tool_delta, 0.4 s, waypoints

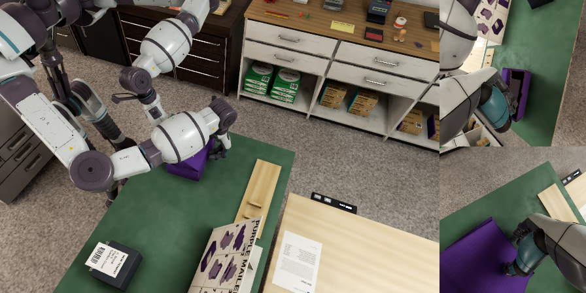R -35 952 679, -66 75 -3, 75 66 3, 61, tips 21 17 154, 30 98 155, 6 98 154. L -198 866 734, 9 87 48, -55 -36 76, 0, tips 29 -54 100, 26 -59 154, 8 -54 93. Base. Camera 1879, 2 81 59, 100 -3 0

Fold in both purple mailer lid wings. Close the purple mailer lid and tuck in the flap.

R499500501499500500499t500502499i500500500m500500500 L514487531518482482500t500499500i500500500m501500500 B500500500
